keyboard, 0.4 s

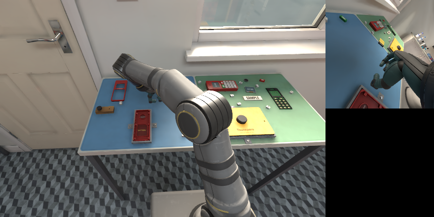R -13 474 459, 0 100 0, 100 -1 8, 15, tips 14 20 90, 14 59 92, 6 36 62. Base. Head -3 48. Camera 1327, 0 74 67, 100 0 0

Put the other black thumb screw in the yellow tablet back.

> a105 f1 s1 q28 x1
